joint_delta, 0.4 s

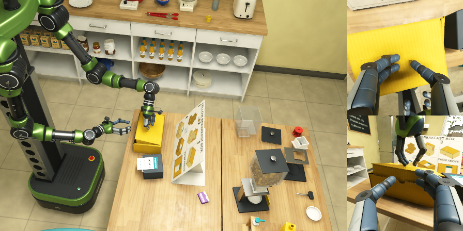R joints -20 -14 87 99 -41 -25, 510 10 921, 94 35 -1, 35 -92 17, 40, tips 0 -29 145, 12 28 147, -12 29 147. L joints -9 27 71 47 -91 91, 638 37 928, 10 -14 -99, -17 -98 12, 22, tips 0 20 145, 12 -19 146, -12 -18 146. Torso joints 703. Base. Camera 904 -1119 2395, -7 65 -76, 98 18 6

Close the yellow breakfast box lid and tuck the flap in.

R676477557140466452499t500500500i500500500m500499500 L499488482501522480500t500500500i500500500m500499501 B500500500
